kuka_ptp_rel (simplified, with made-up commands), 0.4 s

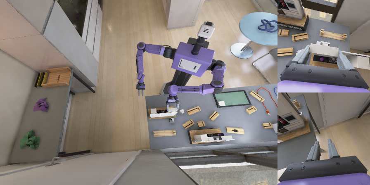R joints 131 86 37 115 67 42 3, 546 -361 137, 62 22 -75, 33 -94 0, 28. L joints 110 6 73 83 39 107 73, 589 7 236, 56 32 -77, 50 -87 0, 84. Torso joints 798. Base. Camera 939 -73 1347, -31 -24 -92, -43 90 -9

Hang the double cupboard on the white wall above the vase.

L: PTP_REL {A1 -1.00, A2 -0.13, A3 -0.40, A4 0.01, A5 -0.58, A6 -0.61, A7 0.89}
L: GRIP(74.2)
